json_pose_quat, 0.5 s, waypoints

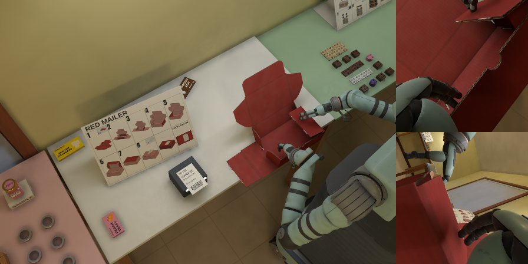R 419 -91 868, 53 43 -73, 11 82 56, 56, tips 12 5 105, 18 75 106, 3 74 105. L 346 96 829, 1 0 -100, -97 25 -1, 81, tips 13 10 103, 18 -89 104, 4 -83 106. Base. Camera 6 855 2404, 38 -31 -87, -66 -76 -1
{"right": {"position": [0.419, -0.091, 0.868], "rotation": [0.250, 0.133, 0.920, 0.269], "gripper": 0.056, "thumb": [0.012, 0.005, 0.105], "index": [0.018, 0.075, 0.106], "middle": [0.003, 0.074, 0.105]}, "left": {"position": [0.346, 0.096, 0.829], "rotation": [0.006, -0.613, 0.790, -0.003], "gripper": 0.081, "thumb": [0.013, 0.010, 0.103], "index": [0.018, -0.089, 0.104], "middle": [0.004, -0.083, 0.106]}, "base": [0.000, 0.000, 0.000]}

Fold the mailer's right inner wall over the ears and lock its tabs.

{"right": {"position": [0.419, -0.091, 0.865], "rotation": [0.250, 0.132, 0.921, 0.266], "gripper": 0.035, "thumb": [0.012, 0.012, 0.105], "index": [0.018, 0.070, 0.106], "middle": [0.003, 0.070, 0.105]}, "left": {"position": [0.350, 0.099, 0.889], "rotation": [0.055, -0.568, 0.821, -0.002], "gripper": 0.044, "thumb": [0.013, -0.011, 0.105], "index": [0.018, -0.067, 0.106], "middle": [0.004, -0.065, 0.105]}, "base": [-0.001, 0.000, 0.000]}
